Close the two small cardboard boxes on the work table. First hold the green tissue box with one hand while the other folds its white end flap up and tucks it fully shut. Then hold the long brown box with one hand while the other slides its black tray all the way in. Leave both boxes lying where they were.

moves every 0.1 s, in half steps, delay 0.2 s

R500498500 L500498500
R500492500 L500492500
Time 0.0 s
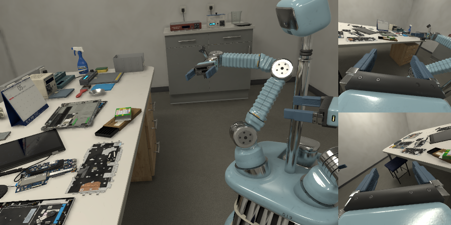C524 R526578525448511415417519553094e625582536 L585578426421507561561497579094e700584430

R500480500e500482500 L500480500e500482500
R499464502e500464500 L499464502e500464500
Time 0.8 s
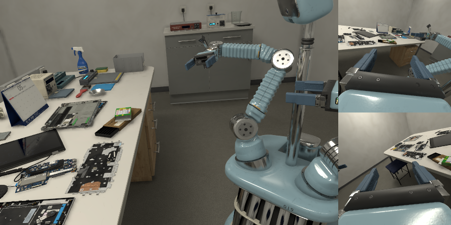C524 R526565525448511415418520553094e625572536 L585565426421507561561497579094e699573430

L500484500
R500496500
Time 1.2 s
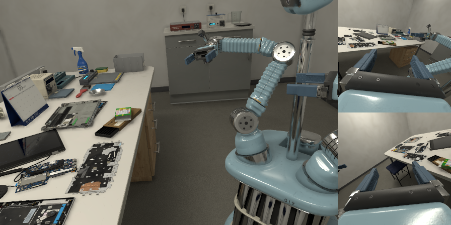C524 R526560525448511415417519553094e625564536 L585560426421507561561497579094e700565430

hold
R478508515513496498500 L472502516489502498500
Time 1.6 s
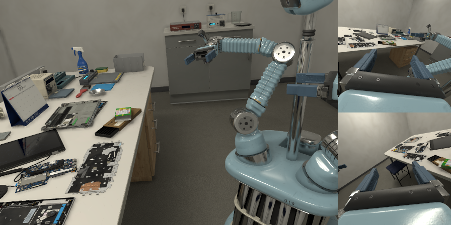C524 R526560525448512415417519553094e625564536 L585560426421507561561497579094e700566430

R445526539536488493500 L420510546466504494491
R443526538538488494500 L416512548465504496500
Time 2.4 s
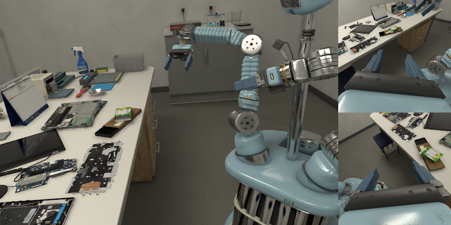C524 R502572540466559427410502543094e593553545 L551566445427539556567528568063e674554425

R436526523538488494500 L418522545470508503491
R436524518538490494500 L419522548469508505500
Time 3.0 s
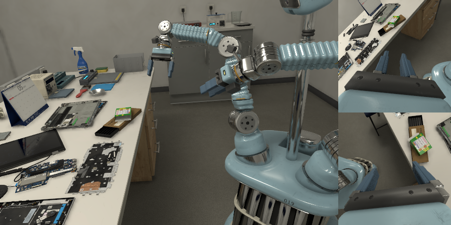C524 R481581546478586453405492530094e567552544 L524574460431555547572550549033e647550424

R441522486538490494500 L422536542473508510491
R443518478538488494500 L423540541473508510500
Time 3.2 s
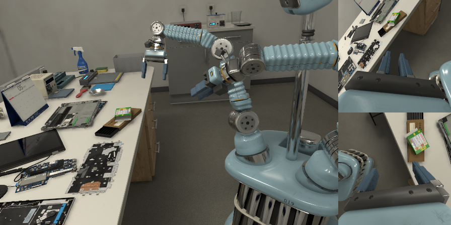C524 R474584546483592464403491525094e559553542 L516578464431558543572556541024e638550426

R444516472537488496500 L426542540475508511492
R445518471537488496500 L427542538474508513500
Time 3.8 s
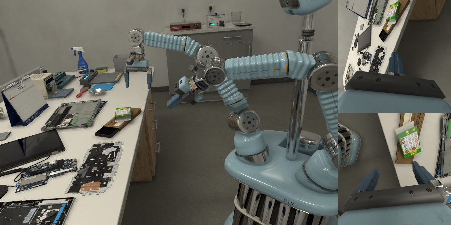C524 R456591538491600502401491508094e539559535 L491592477428561533568572517000e613556436

R447528480538488494500 L426544536477506519500
R446534489536488493500 L427544534477504519500
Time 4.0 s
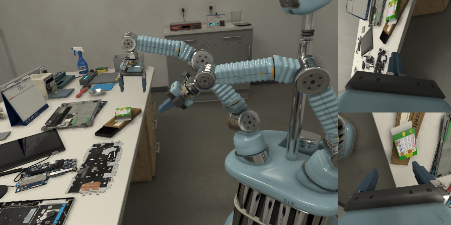C524 R450594536493599515400492502094e532562530 L483597481425560529564576509000e606559441

R449538496536488493500 L432540530480502518500
R458538505534490494500 L446532524484502516500
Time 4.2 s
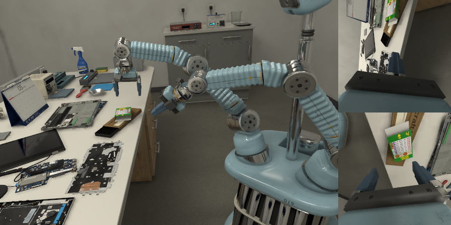C524 R444597534494596528400495497094e525566525 L475602485422557526559581501000e599563446

R467534509530490497500 L461524515488502512500
R483520509519494499500 L479510504493500508500
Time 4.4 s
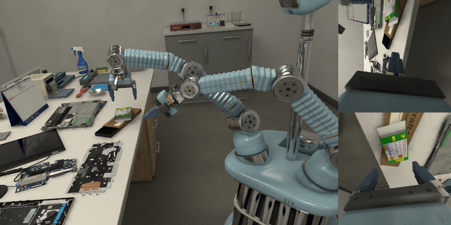C524 R439602534495592540400498492094e519570520 L468606488419554523555584494000e593568451

R496504502507498500500
hold
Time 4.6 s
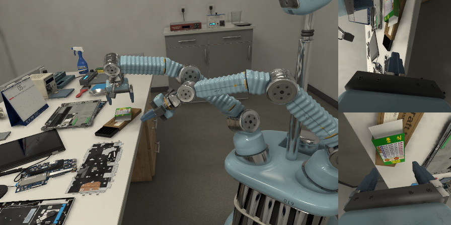C524 R435606535495587549401500489094e516573517 L464609489418552522552585491000e590571454

L503496499
R504500500
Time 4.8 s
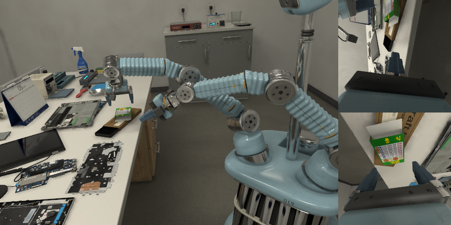C524 R435606535495586550401500489094e516574516 L463609490417552521551586490000e589572455

R505516503
R505534507
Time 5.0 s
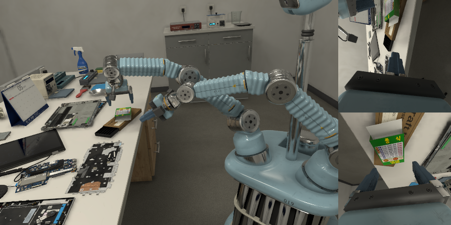C524 R435606535495587550401500489094e516574516 L463609490417552521551586490000e589572455

R506544510500502500500
R506546510
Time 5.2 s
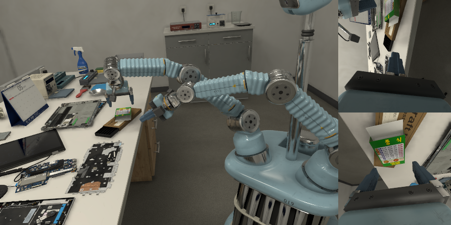C524 R435609535495587550401500489094e516573517 L463609490417552521551586491000e589572455

R504536509
R503524506
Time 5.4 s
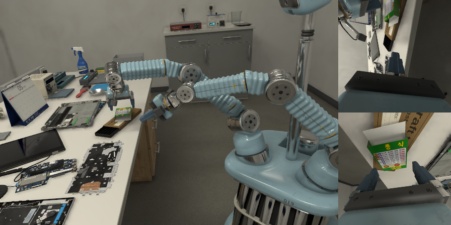C524 R436614536495586550401501490094e517572518 L463609490417552521551586491000e589572455

R502510504
hold
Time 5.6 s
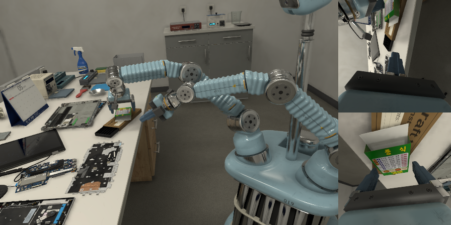C524 R436618537495586550401500490094e518571519 L463609490417552521551586491000e589572455

hold
R503496499499500502476
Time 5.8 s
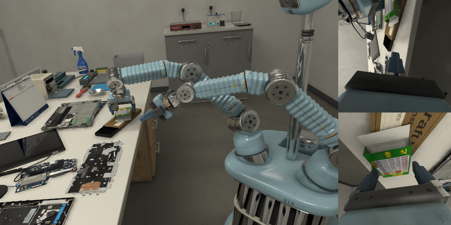C524 R436619538495587550401500490094e518571519 L463609490417552521551586491000e589572455

hold
hold
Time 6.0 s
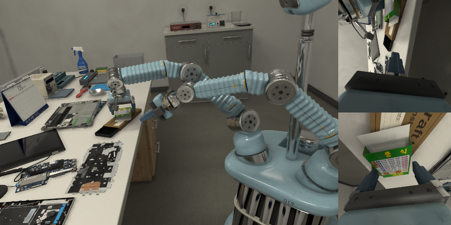C524 R436619538495587550401500490093e518571519 L463609490417552521551586491000e589572455

hold
hold
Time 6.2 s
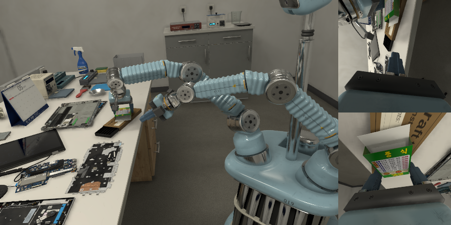C524 R436619538495587550401500490074e519571519 L463609490417552521551586491000e589572455

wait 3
R503492499
R504492500
hold
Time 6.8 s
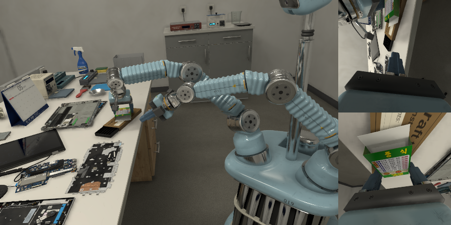C524 R436619538495587550401500490073e519571519 L463609490417552521551586491000e589572455

hold
hold
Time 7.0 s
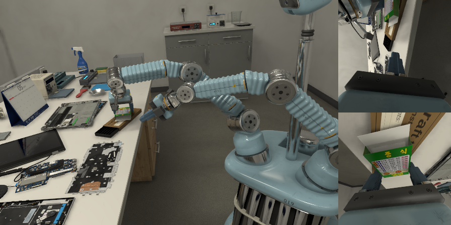C524 R436619538495587550401500490073e519571519 L463609490417552521551586491000e589572455

R504478493500494500500 L502510501
R506462482500486500500 L500522504
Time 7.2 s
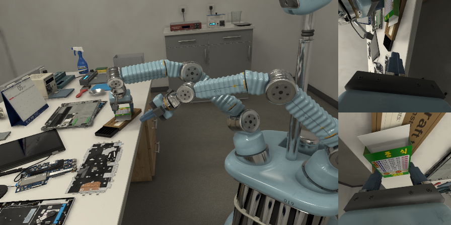C524 R436619538495587550401500490073e519571519 L463609490417552521551586491000e589572455

R513462461500474500500 L498528508
R520474442500466500500 L497526510
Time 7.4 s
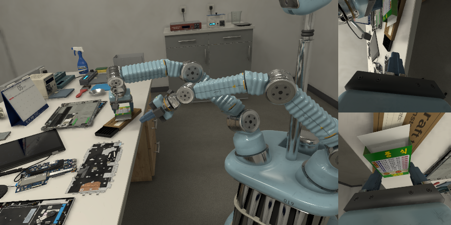C524 R436616537493587549401500487073e519570519 L463611490417552521551585490000e589572455

R526484432500462500500 L497524510
R525490429500462500500 L497518510
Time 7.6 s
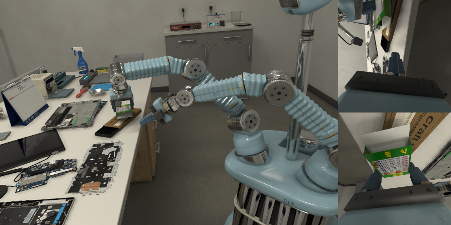C524 R437613532488587549403500477073e522568519 L463614491417552521551585490000e588573456

R522494439500466500500 L497510510
R518494453500474500500 L498506508
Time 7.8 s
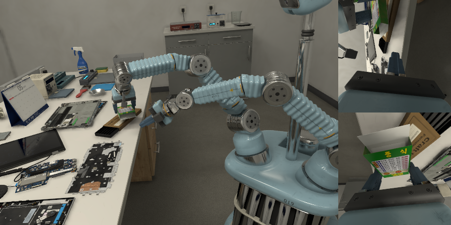C524 R440612525482587546407500463073e527564520 L462617492417552521551585490000e587574457

R512494472500486500500
hold
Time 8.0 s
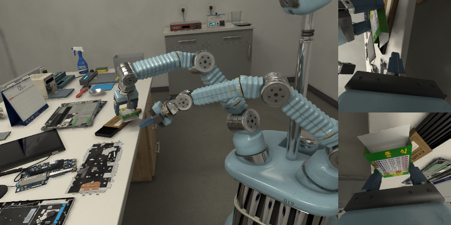C524 R442612519476586544412500453073e531561521 L461618493417552521551586491000e587575458

hold
hold
